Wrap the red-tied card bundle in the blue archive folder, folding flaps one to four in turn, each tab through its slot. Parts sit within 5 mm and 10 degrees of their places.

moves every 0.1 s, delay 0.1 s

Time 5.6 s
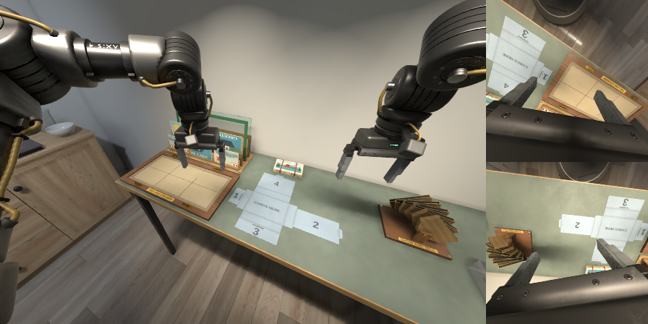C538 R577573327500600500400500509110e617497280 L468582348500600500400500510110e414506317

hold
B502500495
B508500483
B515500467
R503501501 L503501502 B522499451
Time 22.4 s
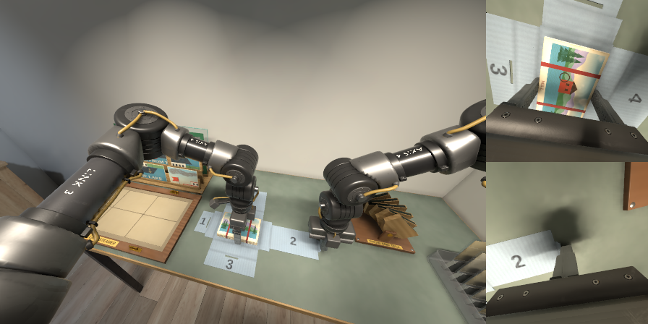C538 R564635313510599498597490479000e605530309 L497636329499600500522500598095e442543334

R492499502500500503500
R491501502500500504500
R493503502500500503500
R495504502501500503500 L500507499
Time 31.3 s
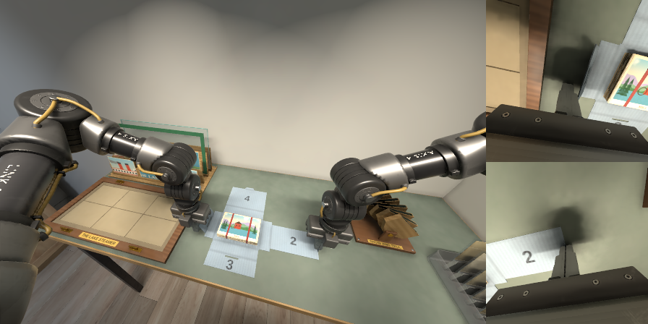C538 R560636313500600501598500479000e610533307 L459635326499600501598501478000e406534327

L516503496
L511501498
L507500499
L505499499
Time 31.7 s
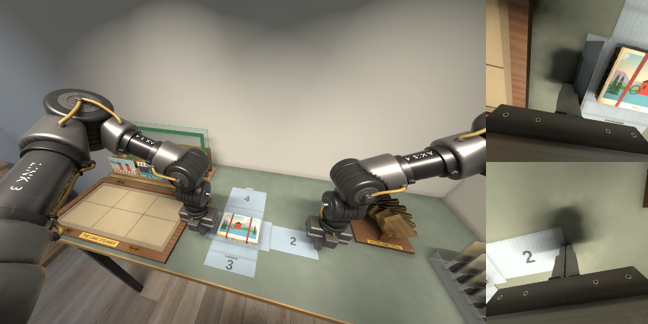C538 R560636313500600501598500479000e610533307 L464637325496600501597504478000e415535330

L505497499
L506495500499500498500
L506493500500500497500
L507492499504500495500
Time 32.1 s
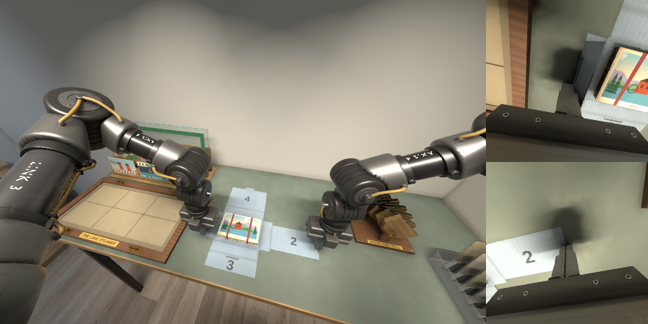C538 R560636313500600501598500479000e610533307 L464635324497600501598504479000e415534330

L508492498509501494500
L510492497513500494500
L510493496515500495500
L511494495516500495500
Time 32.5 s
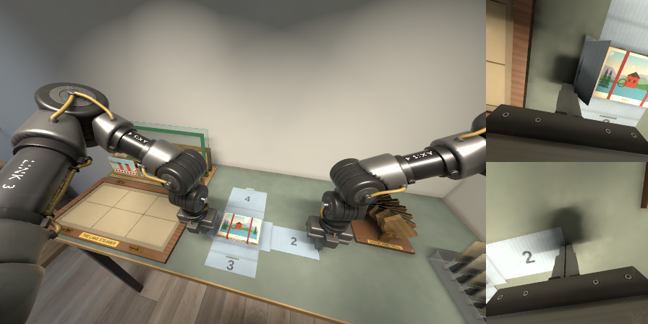C538 R560636313501600501598499479000e610533307 L467632324502598518598501479000e417531329

L511495495516501495500
L510497495514501496500e539491502
L510498495512501497500e562465492
L506505500508500498500e553470491
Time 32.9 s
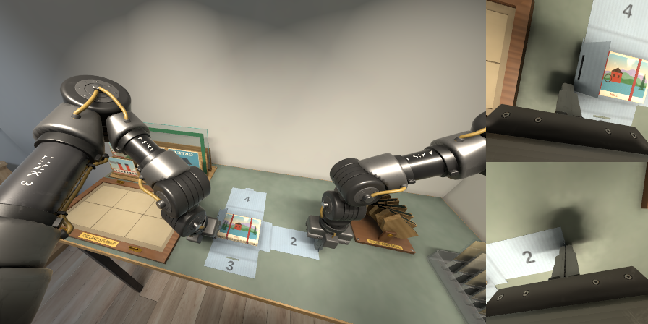C538 R560636313500600501598500479000e610533307 L470630322508593535598500478000e427529330

L503513508e518501500
L501517508e493522508
L499513505e489522508
L500507502e492515505
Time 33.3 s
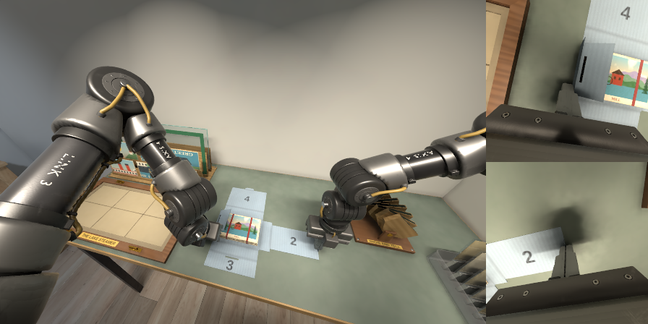C538 R560636313500600501598500479000e610533307 L472635324509591540598500478000e438527330

L501504500e493513504
hold
hold
hold
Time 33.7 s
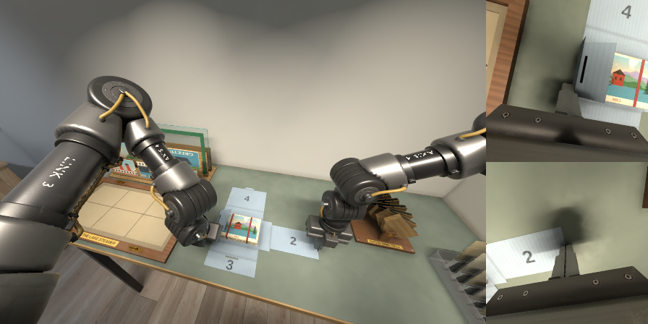C538 R560636313500600501598500479000e610533307 L471635324509591540598500478000e436530331

R498489500498500493500 L500504500
R496475500496500484500
R491462502494499476500
R486458503494499472500e411459512
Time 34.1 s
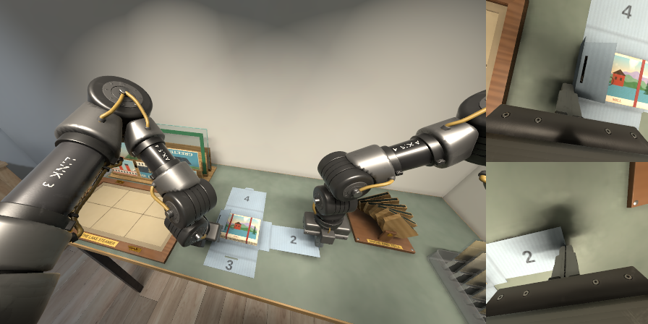C538 R559628313519598496596480480000e594524311 L471635324509591540598500478000e436530331

R480456504493499469500e390456502 L499504501
R476457506493499468500e378462489
R473463507494499470500e386480483
R475471506495499475500e407498482
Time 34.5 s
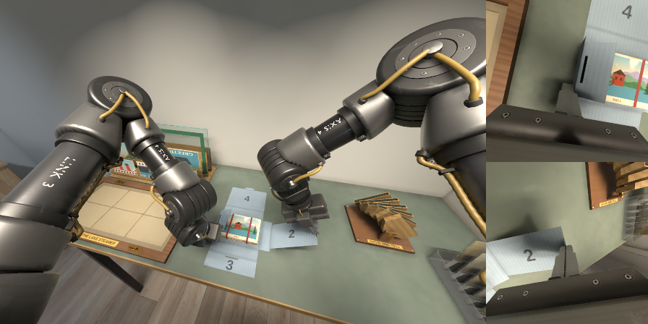C538 R552613315555583488581444483000e560511311 L471635324509591540598500478000e436530331

R486486503
R499499501500499499500
R513514499503499511500
R521525497505499519500
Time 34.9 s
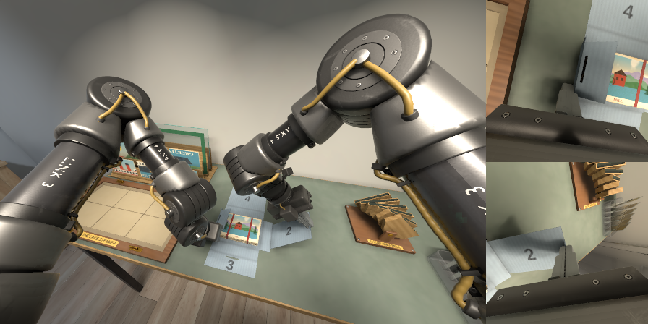C538 R548608315566574486572433485000e539511306 L471635324509591540598500478000e436530331

R521529496505499522500
R516526497504499520518e568508508
R508516499503500513500e544508504
R502506500501500505500e519505502
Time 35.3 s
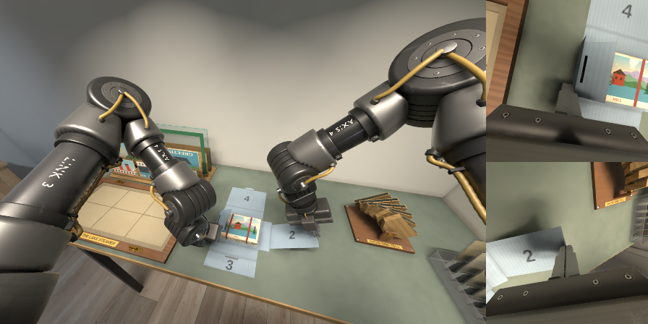C538 R555619314542590491588457481000e565512311 L471635324509591540598500478000e435530331

Re502501500
hold
hold
R502500500500500501500
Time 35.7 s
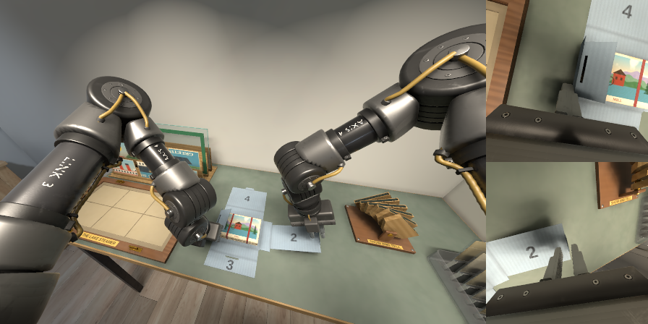C538 R555619314541591492589458481018e570513311 L471635324509591540598500478000e436530331

R505499495501500506500
R510499490503500513491
R515504484505500521500
R516511481505500527482
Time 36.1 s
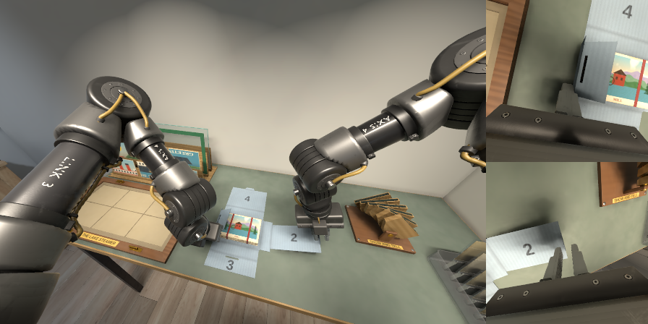C538 R559619310526597496595474480010e587511308 L471635324509591540598500478000e436530331

R511522483505500530500e600536473
R504528490506500528500e591554472
R499527496505500523500e569552474 L500504501
R496520500504500517500
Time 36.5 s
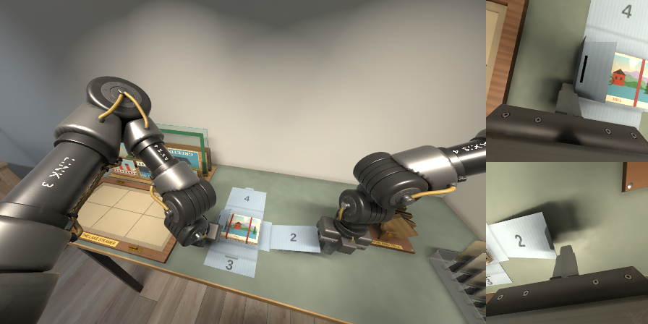C538 R561628305491600502597509480000e616524300 L471635324509591540598500478000e435530331

R496511501502500509500
R498504500
hold
hold
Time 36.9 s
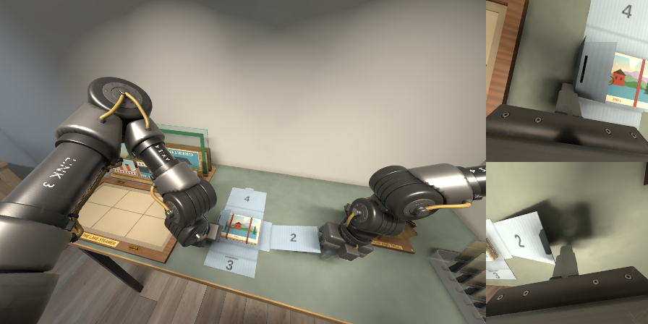C538 R560632305480598505596521480000e628534295 L471635324509591540598500478000e436530331

hold
R496497502499500497500
R491491503499500493500
R485476504499500494500
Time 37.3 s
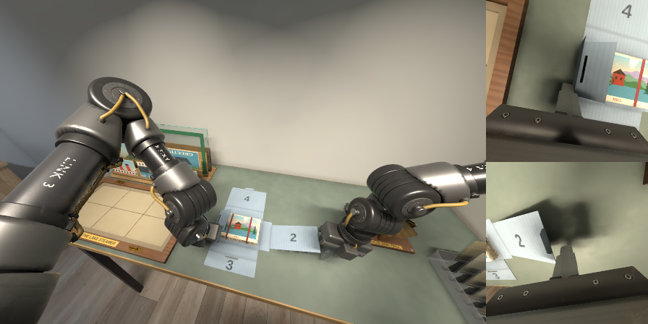C538 R559630306484599504597517480000e622531298 L471635324509591540598500478000e435530331

R481462505
R475455506499500497500
R468456508499500494500e455454507
R460461510498500493500e443457510
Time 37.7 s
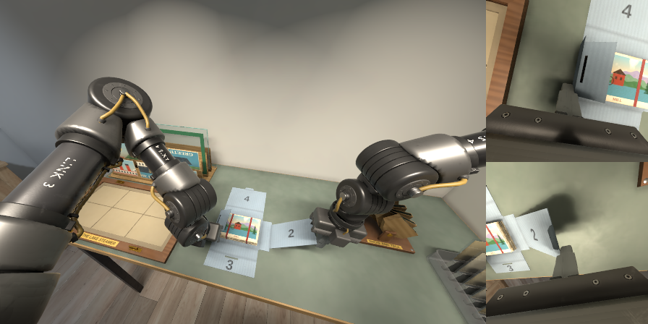C538 R549614308490599503597511480000e609515300 L471635324509591540598500478000e435530331

R454468512498500493522e440466510
R452478513e445479511
R452487514500500499540e453490511
R458495514501500504538e470500510
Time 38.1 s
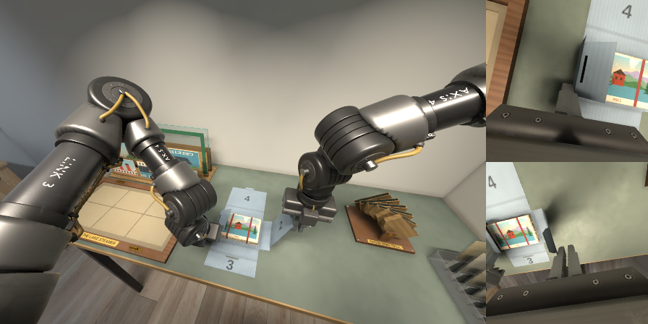C538 R533604311496600501598504480013e592506303 L471635324509591540598500478000e436530331

R466502513501500508540e487509509
R478511512502500510531
R490520511502500510539
R506533508
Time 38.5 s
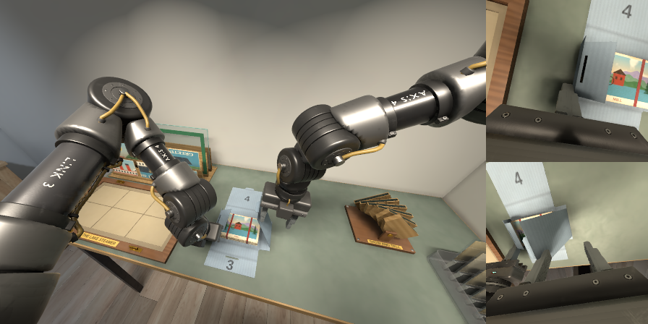C538 R521607317485599504597515480078e586511308 L471635324509591540598500478000e436530331

R520543505501500503517
R529548502500500499500
R532546501499500496500e513530508
R527540502498500492500e498522509
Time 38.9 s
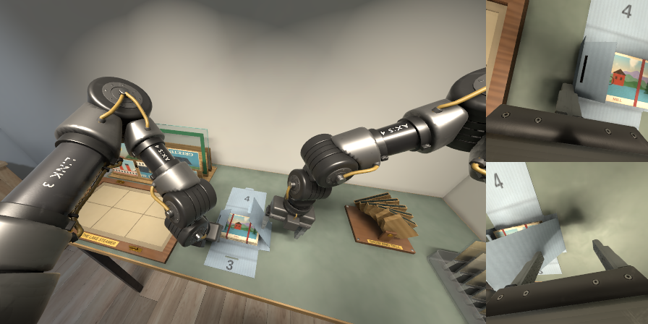C538 R530625318485599503597515480095e593525312 L471635324509591540598500478000e435530331

R520533502498500489500e485515510
R513523502498500487500
R508514501497500487500
R503507501498500491500
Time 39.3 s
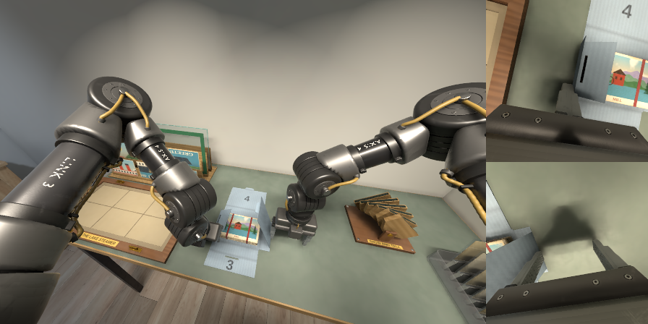C538 R537635318501600500598499480095e585529316 L471635324509591540598500478000e436530331

R500504501
R498502501
R496502502
hold
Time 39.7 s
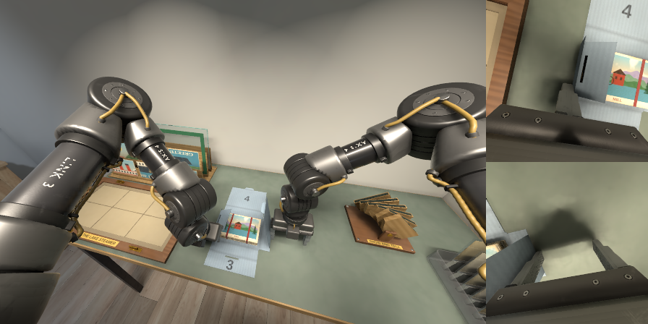C538 R536636319504600499598496480094e582529317 L471635324509591540598500478000e435530331

R496501502
R496500501
R496498501501500502500
R496496501501500504500
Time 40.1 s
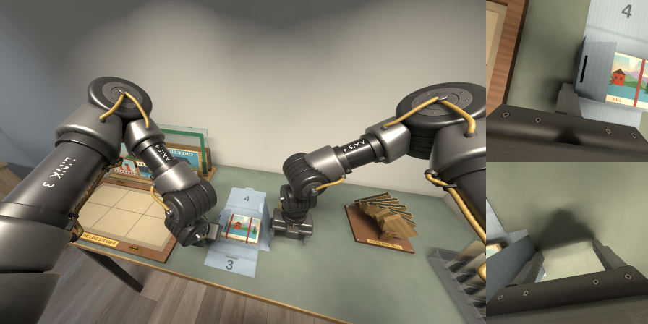C538 R536636319504600500598496479094e582529316 L471635324509591540598500478000e436530331

R495495502501500505500
R494495502501500507500
R493496502502500509500
R491496502502500511500
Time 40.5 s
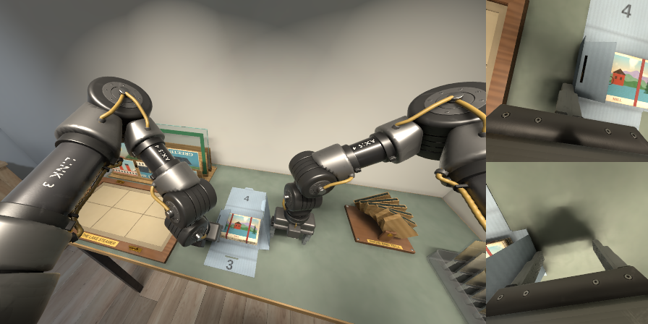C538 R536634319498600501598502479094e585529316 L471635324509591540598500478000e435530331

R490496502502500511500
R492497502
R495500501501500503500
hold
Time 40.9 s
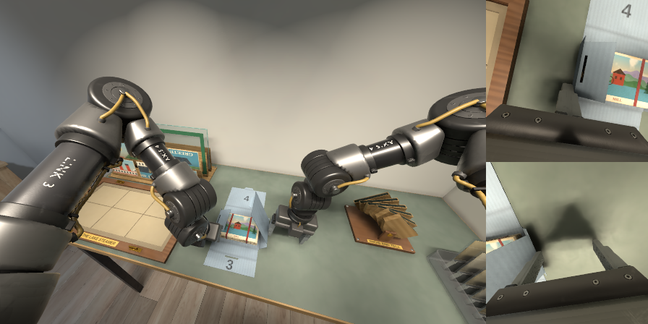C538 R533632319487599503597514479094e593530314 L471635324509591540598500478000e435530331

hold
hold
R497499501501500505500
R494498502502500510500
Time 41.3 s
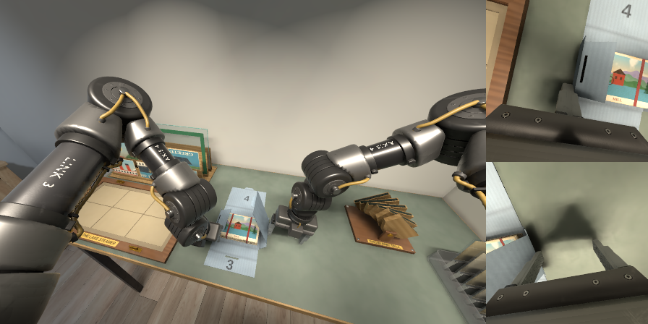C538 R533633319486599504597515479095e594531314 L471635324509591540598500478000e436530331

R489496503503500514500
R482494505503499516500e525511492
R473491506503500516500
R467489508503500515500
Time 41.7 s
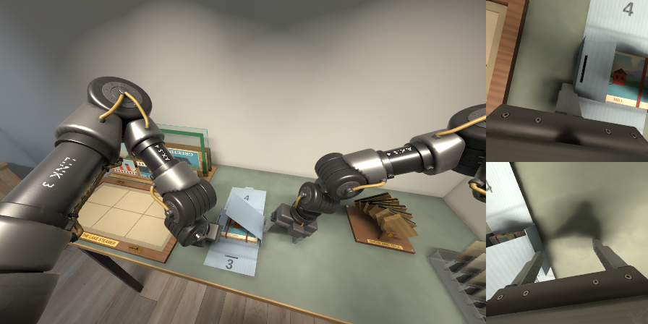C538 R527631321467594507592534481095e603535311 L471635324509591540598500478000e435530331

R465490508503500514500
R469493508503500513500
R476499506502500510500
R483503504501500506500
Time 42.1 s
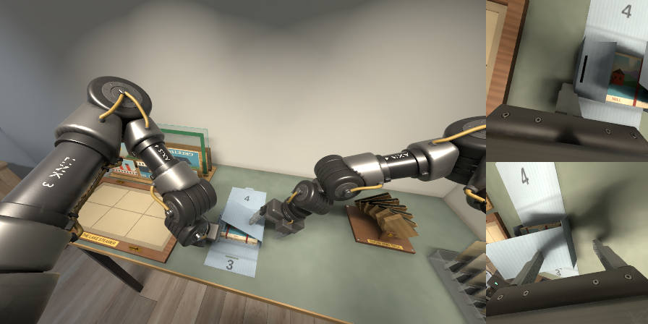C538 R514627324449585511583552483095e605542311 L471635324509591540598500478000e436530331

R488502503501500504500
R493498503
R494496502500500497500
R493496502498500492500
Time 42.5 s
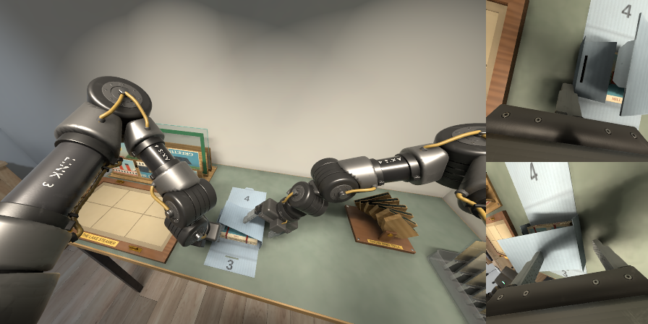C538 R510627324446583512582555483095e605544312 L471635324509591540598500478000e436530331

R490497503497500489500
R489499503497500487500
R490501503497500487500e455478509
R492502502497500487500
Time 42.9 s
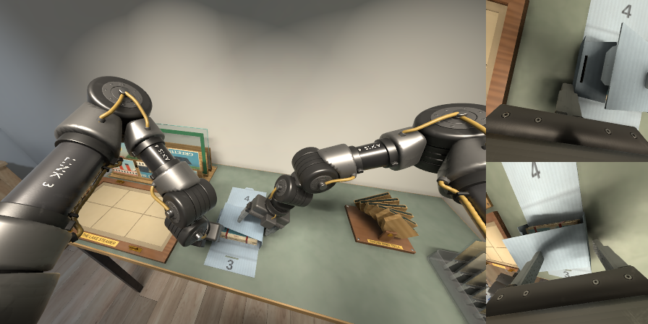C538 R506626325460591509589541481095e592537316 L471635324509591540598500478000e436530331

R493503502497500487500
R494504502498500488500
R496504502498500491500
R498502501499500494500
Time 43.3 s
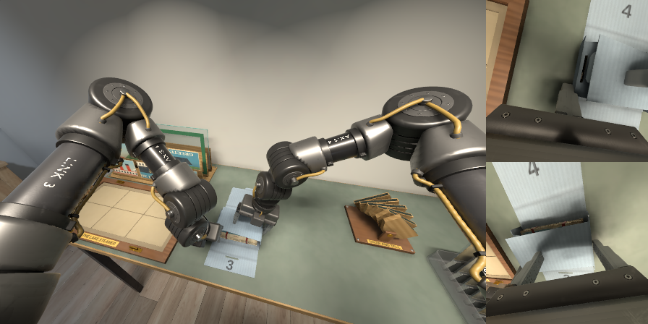C538 R503628326477597505595523480095e573530318 L471636324509591540598500478000e436530331

R499501501
hold
hold
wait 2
R500501501
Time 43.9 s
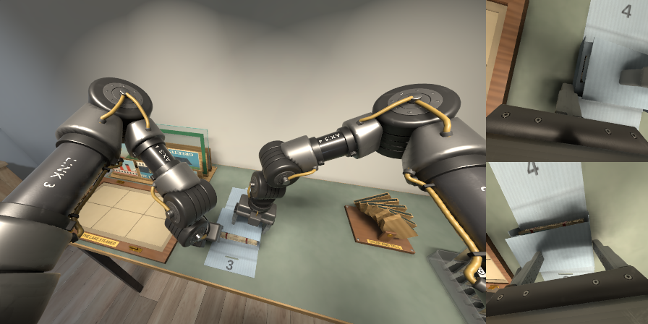C538 R503628326480598505596521480095e571530318 L471636324509591540598500478000e436530331

hold
hold
hold
hold
R500501501499500498500 L500504501499500498500
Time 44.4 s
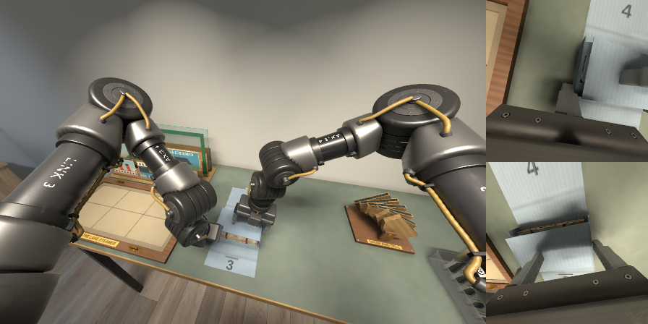C538 R503628326479598505596521480095e571530318 L471636324509591540598500478000e436531331

R500502501499500497500 L500504501498500495500
R499502501499500496500
R499502501499500495500
R499502501499500495500
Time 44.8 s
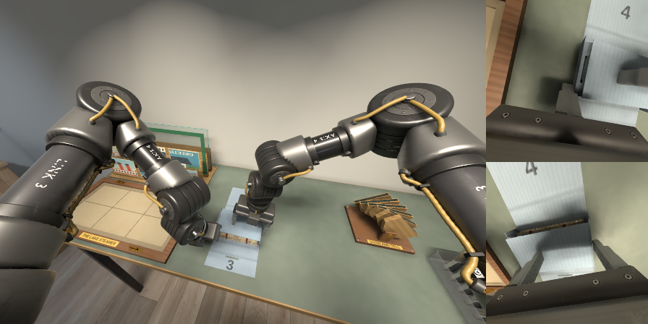C538 R503629326485599504597516480095e567530318 L472636324514591539597495478000e429532331

R500503501499500496500
R500503500499500496500
R500503500499500496500
hold
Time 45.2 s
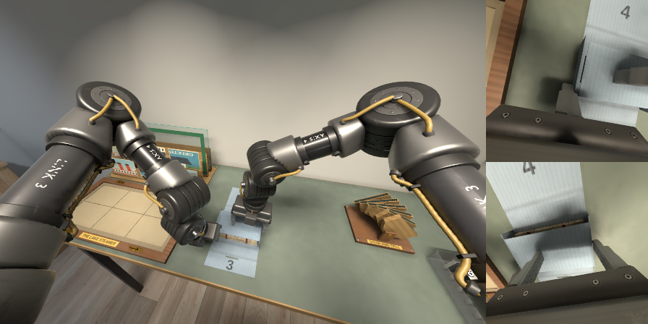C538 R503630326490599503597511479095e563529318 L471636324513591539597495478000e429532331

hold
R500501500500500502500
R501499500501500505500
R501499500501500505500
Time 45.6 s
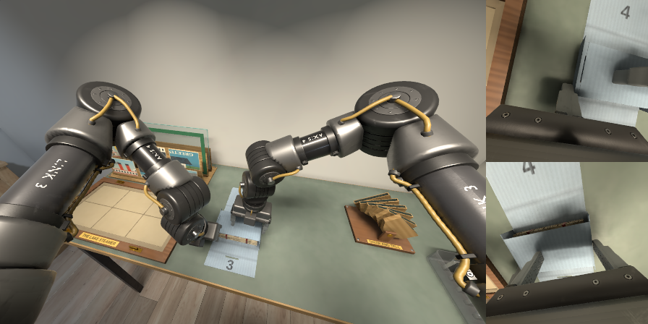C538 R503629326489599503597511479095e563529318 L471636324513591539597495478000e429532331

R501499501501500503500
hold
hold
hold
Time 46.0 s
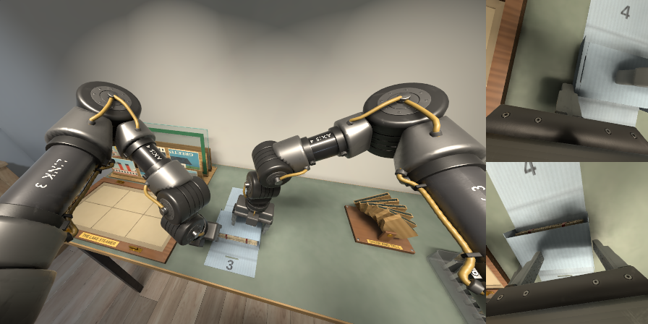C538 R503629326485599504597515479095e567530318 L471636324513591539597495478000e429532331

hold
R502492500 L499498501
R503485500500498501500 L497492503500499500500
R503485500501492502500 L493486511499493498500
R502491499503485503470 L489482520498486495500
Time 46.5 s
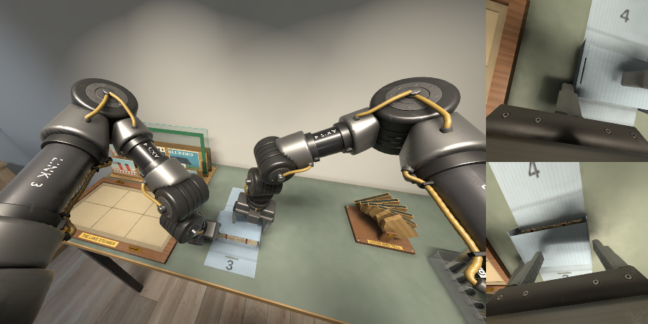C538 R504625326484599504597517484095e569527317 L470633325513591539598494482000e426529330

R502493499506478505500e515493496 L491481535496479492500
R502493499508472506460e520492495 L497481546495475490500
R504492499509470506460 L506484552495472490500
R506492499509470506460 L513487552496472490500
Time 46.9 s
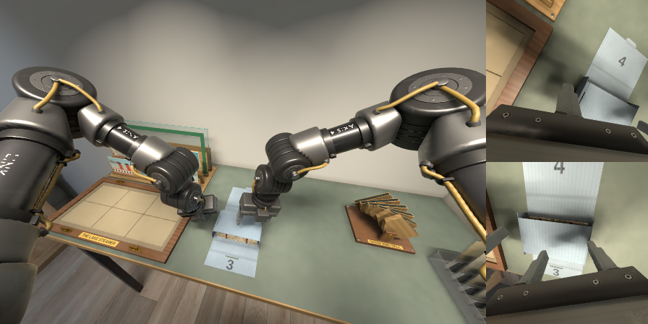C538 R505622325476597506596523516068e574524316 L468626340512592537598483510000e414525327

R508495498510470506460 L520491551496472490500e511501503
R508499499511470506460 L524494550496471490500
R506503498512470506468 L527498548496471490500
R505505499513470506500 L531502545496471490500
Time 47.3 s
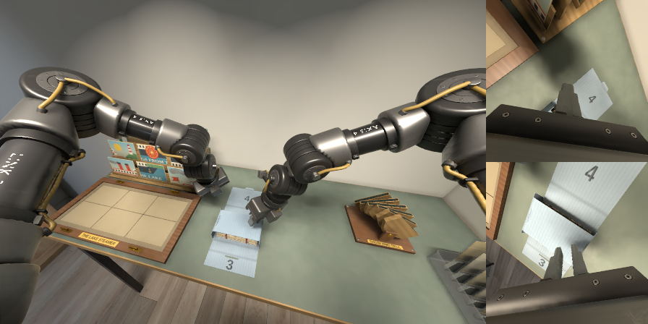C538 R508620325464593508575524561003e586525314 L477623363510593536579471554000e418527328

R503507499514471506500e520511498 L536505542496471491500
R503508499515471505500 L540509538496471491500
R502509499515472505500 L545514530497472491500
R502508500515473505500 L545518522498472491500
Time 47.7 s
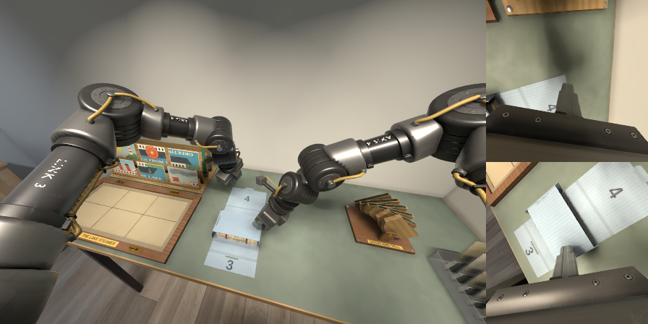C538 R509623325455589510547514587000e592529313 L490625377508594534552467579000e431533331

R501507500513478504500 L541519511498475492500
R500505500510485502500 L532518503498481494500
R499505499506492501500 L518516498499489497500e521512498
R499506499 L506513499e509508499
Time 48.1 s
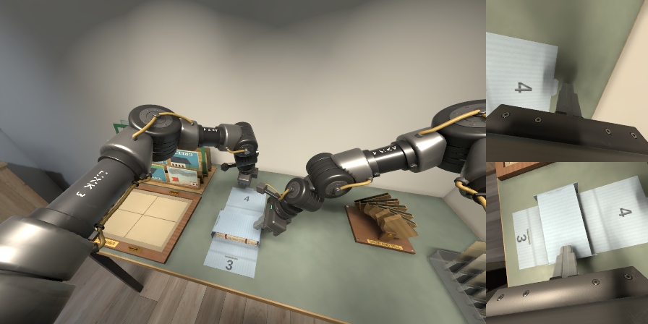C538 R509626325448585511522501598000e598534313 L505632381507594533521467592000e448544332

R500505499 L500508500e501505500
R500504500 L501506500e499504500
R500505500 L501505500
L500504500
